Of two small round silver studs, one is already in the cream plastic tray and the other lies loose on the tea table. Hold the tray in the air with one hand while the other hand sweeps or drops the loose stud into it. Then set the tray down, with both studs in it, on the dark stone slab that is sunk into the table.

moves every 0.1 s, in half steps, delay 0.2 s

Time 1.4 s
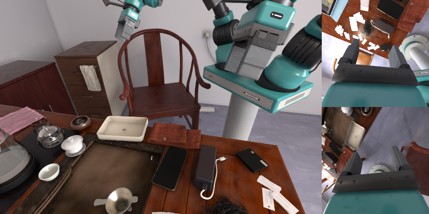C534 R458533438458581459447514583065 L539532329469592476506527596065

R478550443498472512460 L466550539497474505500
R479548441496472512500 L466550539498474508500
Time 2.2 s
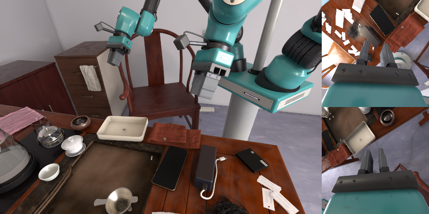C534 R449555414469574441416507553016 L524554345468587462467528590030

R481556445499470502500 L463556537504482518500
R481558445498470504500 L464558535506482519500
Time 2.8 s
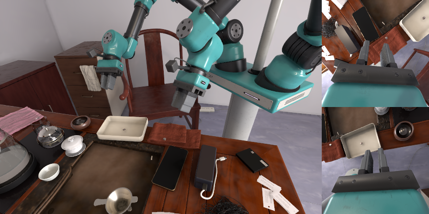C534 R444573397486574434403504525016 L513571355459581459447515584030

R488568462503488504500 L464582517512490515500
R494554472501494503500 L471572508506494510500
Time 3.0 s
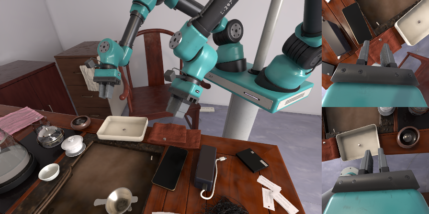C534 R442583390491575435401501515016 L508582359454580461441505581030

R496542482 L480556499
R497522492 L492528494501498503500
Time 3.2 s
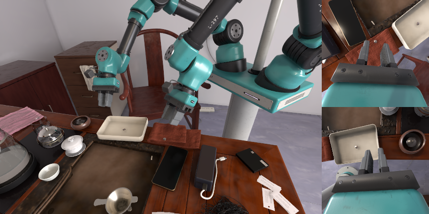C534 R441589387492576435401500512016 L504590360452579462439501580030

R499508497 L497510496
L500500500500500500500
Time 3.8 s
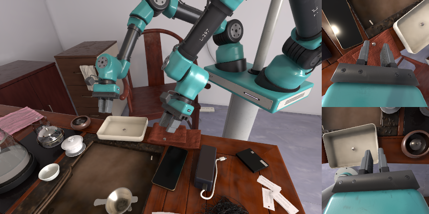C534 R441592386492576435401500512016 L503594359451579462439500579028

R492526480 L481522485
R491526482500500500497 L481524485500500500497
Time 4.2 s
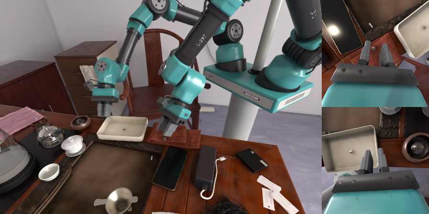C534 R440597383492576435401500512014 L499598357451579462439500579022

R497524492 L496516498
R497520492500500500497 L500516500
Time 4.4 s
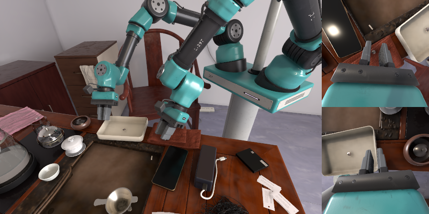C534 R440599382492576435401500512011 L499600356451579462439500579019

R498514495 L500512500
R501506498500500500504
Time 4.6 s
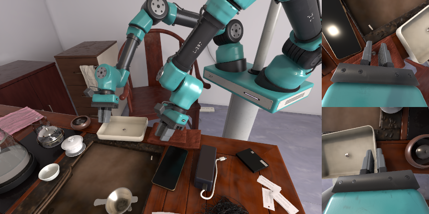C534 R439602381492575435401500512005 L498602356451579462439500579019

L500500500500500500497
R500500500500500500497
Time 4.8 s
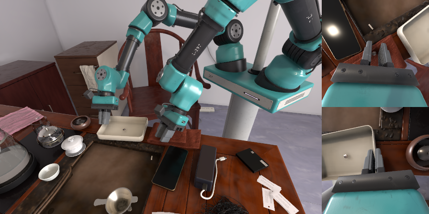C534 R439603380492576435401500512005 L498602356451579462439500579019

L500500500500500500497
hold
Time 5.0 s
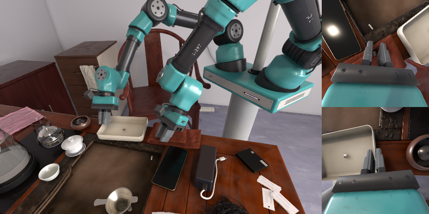C534 R439603380492575435401500512008 L498602356451579462439500579016

L500500500500500500497
hold
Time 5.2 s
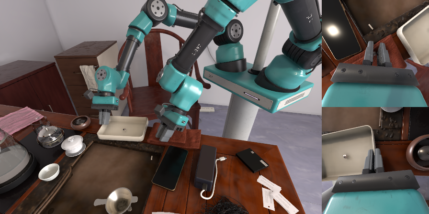C534 R439603380492575435401500512003 L498602356451579462439500579013

L500500500500500500497
hold
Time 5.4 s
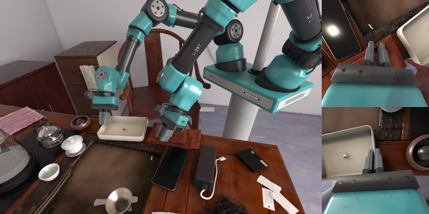C534 R439603380492575435401500512003 L498602356451579462439500579011

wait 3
R501486498 L496476500
R501472494 L491450500498500499500
R505458487500502500500 L480422499498502499500
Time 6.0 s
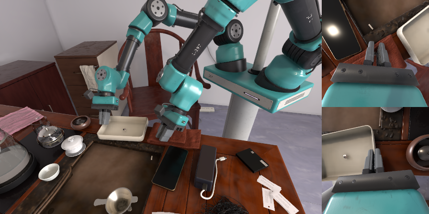C534 R439603380492576435401500512003 L498602356451579462439500579011

R507456479 L470412498500508500500
R510458464500502500500 L454420498502518501500
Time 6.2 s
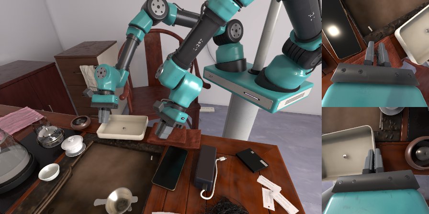C534 R439600380492575435401500512003 L498597356451579462439501579011

R512472452500504500500 L440448498502526501500
R513482446 L431474498500532504500
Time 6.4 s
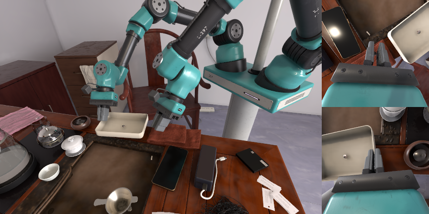C534 R440595378491576435401500513003 L494587356451579463441501581011

R512490447498504499500 L431494498499532506500
R510496460 L445514496499526506500
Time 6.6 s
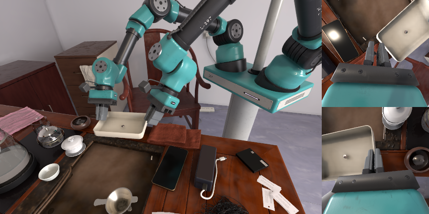C534 R441592373490576435401500515003 L488581355448579468448500586011

R508498472500502500500 L459522497499518506500
R502498488 L472532497498512504500
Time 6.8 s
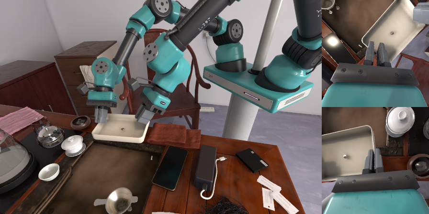C534 R443590367489575435401500516003 L481580355443578474459500591011

L479534496
R500500500 L486536497
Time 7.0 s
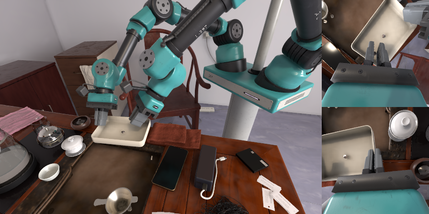C534 R444590364489576435401500517003 L476582355439576478466500594011

L488530496
L495518497
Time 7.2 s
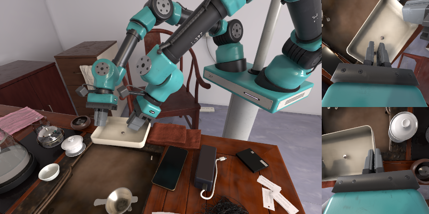C534 R444590363489576435401500517003 L473587354438576479468500595011

hold
hold
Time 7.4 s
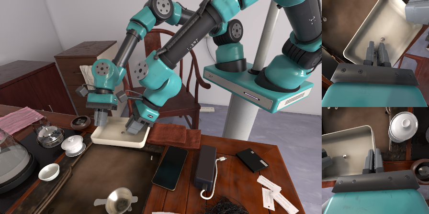C534 R444590363489576435401500517003 L472590354438576479468500595011

L499500502500500500511
hold
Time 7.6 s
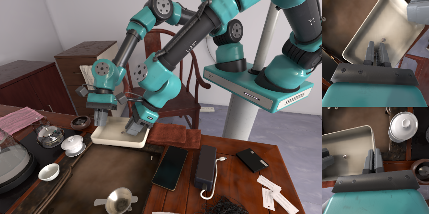C534 R444590363489576435401500517003 L472590354438576479468500595011

L500502500
hold
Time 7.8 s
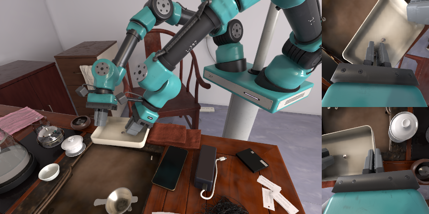C534 R444590363489576435401500517003 L472590354438576479468500595013

hold
hold
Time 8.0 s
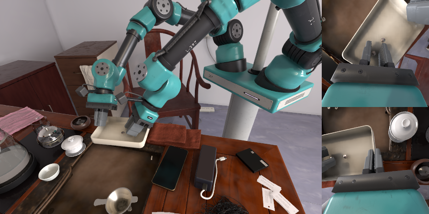C534 R444590363489576435401500517003 L472590354438576479468500595022

L500482500499500502500
R500500496500502500500 L504460500498502504500
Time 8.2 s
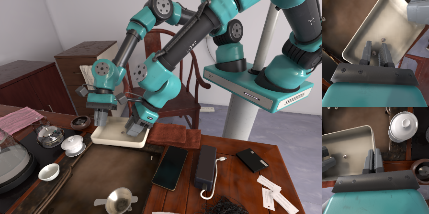C534 R444590363489575435401500517003 L472590354438576479468500595022

R499500477500506500500 L511438501499502506500
R497500453500508500500 L522428500499500506500
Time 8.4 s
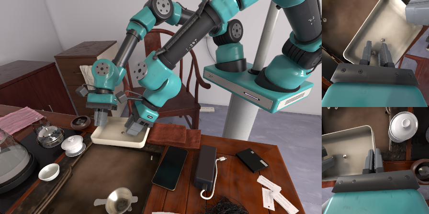C534 R444590363488575435402500517003 L473586354437575479468500595022

R495506432500510500500 L546438503499500502500
R491516426498512499500 L569454507500502496500
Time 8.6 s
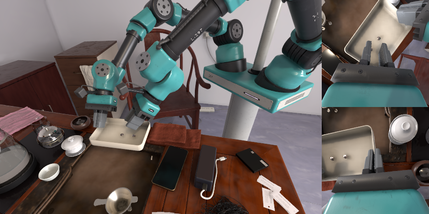C534 R443590360487576436402500520003 L474581354436573479469500595022

R492536442498510499500 L582470507501502494500
R493548465 L587478507504500493500
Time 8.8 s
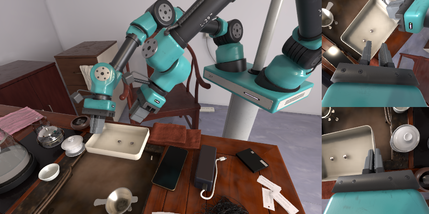C534 R443591352484576436403500523003 L480574355436573479469500595022

R496548482500502500500 L584484508504500493500
R498540490 L578486507504500493500
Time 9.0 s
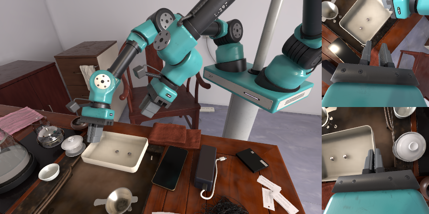C534 R442597346483575437404500527003 L491571356438575480469500595022

R499530497 L558488506
R500526500 L539492502502498496500
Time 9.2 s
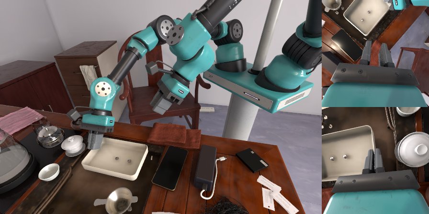C534 R442601345482575437404500527003 L498569356439577480469500595022

R500526500 L519498503
R501524498
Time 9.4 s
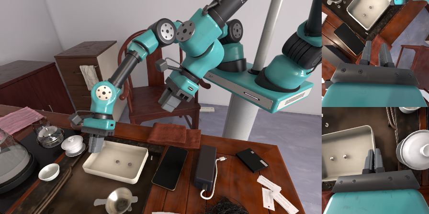C534 R442604345482575437404500527003 L503568357440578481469500595022

R500514500
L500500500
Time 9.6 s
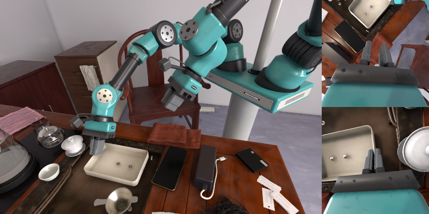C534 R442607345482575437404500527003 L505568357441578481469499595022

hold
hold
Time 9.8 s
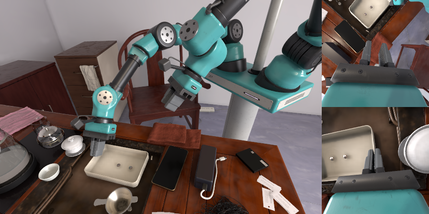C534 R442608345482575437404500527003 L505568357441578481469499595022

R500500500500500500513
hold
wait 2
